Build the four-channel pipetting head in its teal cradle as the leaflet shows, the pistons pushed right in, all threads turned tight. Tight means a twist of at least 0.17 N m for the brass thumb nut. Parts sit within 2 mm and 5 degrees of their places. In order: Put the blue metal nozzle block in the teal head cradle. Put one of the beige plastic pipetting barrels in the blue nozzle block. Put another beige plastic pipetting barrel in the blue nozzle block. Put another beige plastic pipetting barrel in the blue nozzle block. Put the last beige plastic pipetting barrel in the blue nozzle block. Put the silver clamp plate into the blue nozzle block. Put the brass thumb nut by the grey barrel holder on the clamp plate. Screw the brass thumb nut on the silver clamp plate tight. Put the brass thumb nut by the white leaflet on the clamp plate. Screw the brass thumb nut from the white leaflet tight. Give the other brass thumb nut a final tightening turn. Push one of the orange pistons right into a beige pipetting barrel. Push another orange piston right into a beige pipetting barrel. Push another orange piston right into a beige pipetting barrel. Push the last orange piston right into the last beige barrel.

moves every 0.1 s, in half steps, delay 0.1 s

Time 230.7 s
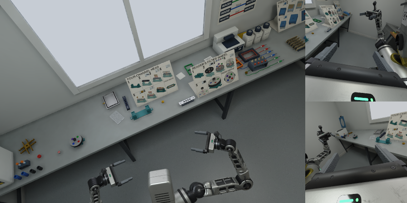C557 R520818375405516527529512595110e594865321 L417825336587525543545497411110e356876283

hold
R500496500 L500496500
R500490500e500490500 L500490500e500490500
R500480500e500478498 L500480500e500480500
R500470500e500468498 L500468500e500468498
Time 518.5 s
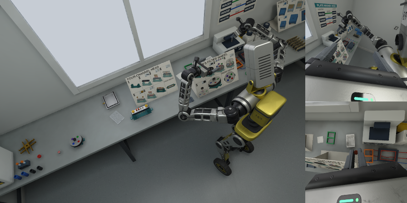C557 R624820600467586540577500563011e694809552 L561770488577525558561497421110e511821423

L500500498 B520501575
L500500498 B521502579
R498500500500498500500 B522502581
B523502583
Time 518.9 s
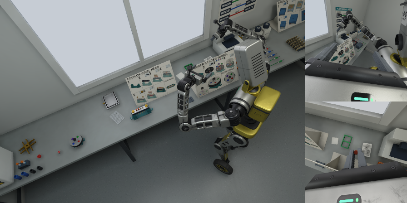C557 R576820599458586531559500580011e660809568 L543770475560525576579497438110e510821402

B523502584
B523502585
B523502585
B523502585
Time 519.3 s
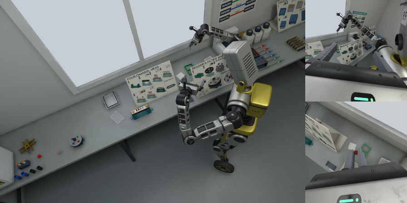C557 R529820586452586519536500593011e618809577 L529770458540525588592497460110e515821379

B523501583
B522501582
B522502580
R502498500 B521502578
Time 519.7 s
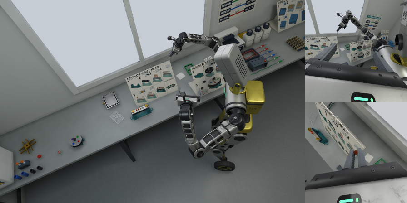C557 R487820563449586506512500599011e576809576 L519770438516525595599497484110e526821358

B520501574
B519501570
B518501566
B517501561
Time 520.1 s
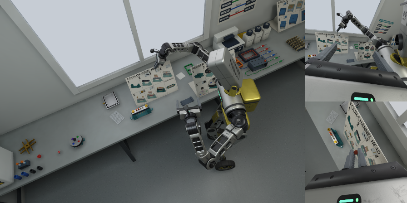C557 R456820533449586495489500599011e539809566 L515770418494525597600497507110e540821342

B516501556
R502500502 B514501551
L500500502 B512501545
B510500538
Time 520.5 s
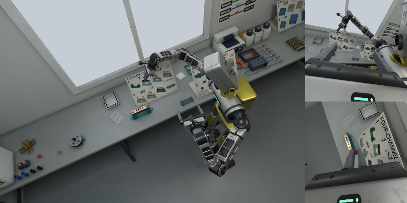C557 R439820509450586487474500597011e514809552 L515770404479525595598497522110e552821332

R500500502 B509500532
B507500526
R500500502 B505500519
B503500511
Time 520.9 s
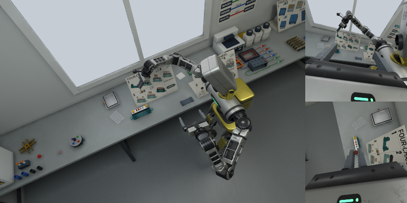C557 R429820489452586481463500593011e500809543 L516770394468525591594497533110e560821327

R501498504 L501500504
L498500502
hold
R500500500500502500500
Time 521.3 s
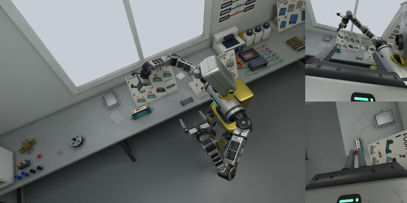C557 R427820486453586480461500592011e498809541 L517770393467525591594497535110e562821326

hold
hold
hold
R498536498
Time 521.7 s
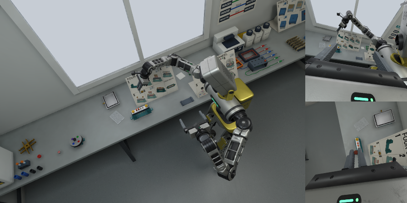C557 R427820486452586480462500592011e498809541 L516770393467525591594497535110e562821326

R495574495
R491598496
R491604496
R495608495
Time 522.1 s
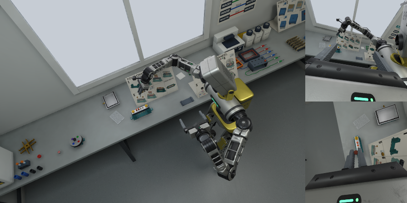C557 R426836485453586480462500592011e500812543 L516770393467525591594497535110e562821326

R497608496
R498606498
R498600498
R500580498
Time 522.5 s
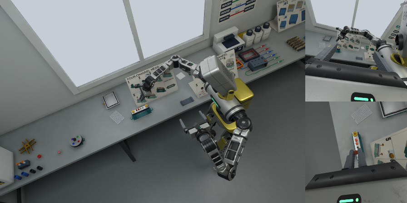C557 R425859484453586480462500592011e503818545 L516770393467525591594497535110e562821326

R502556500
R500528502
R500508500
hold
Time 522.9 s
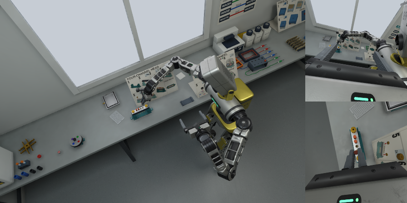C557 R425869484452586480462500592011e503821545 L516770393467525591594497535110e562821326

hold
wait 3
R484504493
R469508488
R467508486
